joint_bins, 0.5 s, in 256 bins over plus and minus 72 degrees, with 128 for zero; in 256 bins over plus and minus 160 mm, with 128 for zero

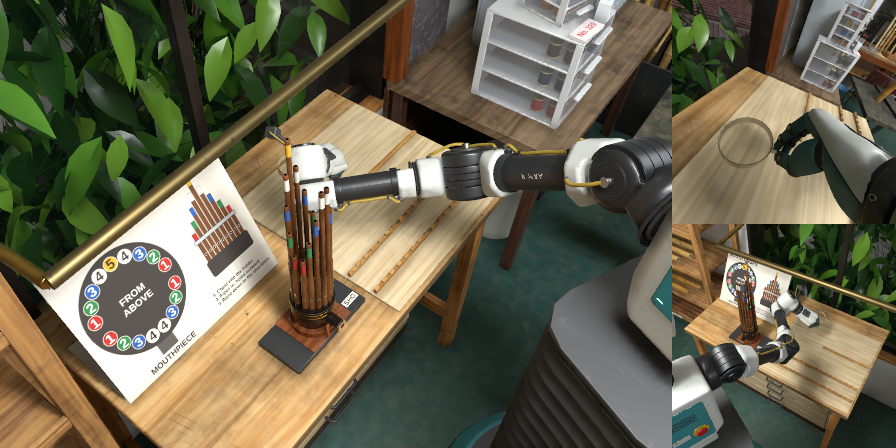R joints 13 52 60 9 -98 138, 267 -748 99, 7 -32 -94, -90 -42 7, 0, tips 15 39 124, 23 53 125, 6 53 125, -10 42 56, -22 42 51. Torso joints 360. Base. Camera 695 193 1136, -29 -58 -76, -89 45 0

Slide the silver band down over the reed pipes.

130 127 126 126 129 127 0 128 128 128 128 128 128 128 128 128 128 128 128 128 128 128 128 19 138 133
